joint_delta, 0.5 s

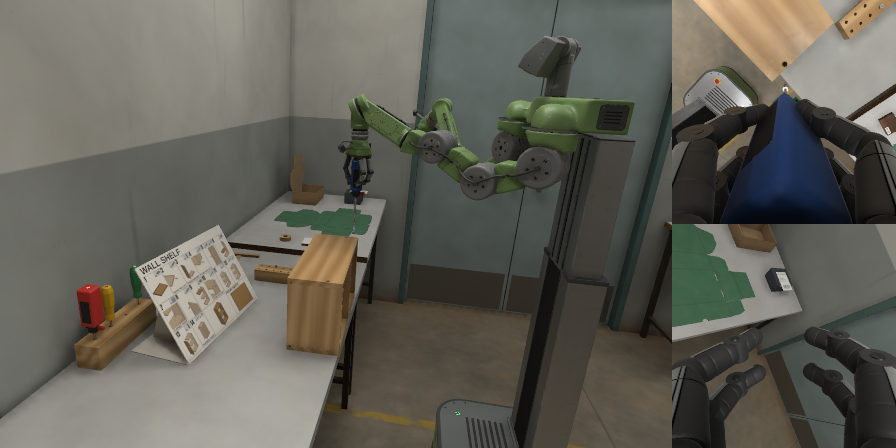R joints 60 35 50 59 34 -108 75, 425 -790 537, 40 -71 -57, -35 -70 62, 35, tips 19 -25 146, 18 26 147, -18 25 147, -18 -25 146. L joints -28 67 39 8 65 -154 -130, 612 -82 433, -1 0 -100, 74 -68 -1, 19, tips 24 16 144, 18 -19 145, -18 -14 144, -18 16 144. Torso joints 750. Base. Camera 417 1426 755, 16 -94 -30, -98 -19 5

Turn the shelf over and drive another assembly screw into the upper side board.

R501500500500500500500501t500499500i500500500m500500500r500500500 L511502508493511489481485t496469481i495546471m496543461r495457472 B500500500
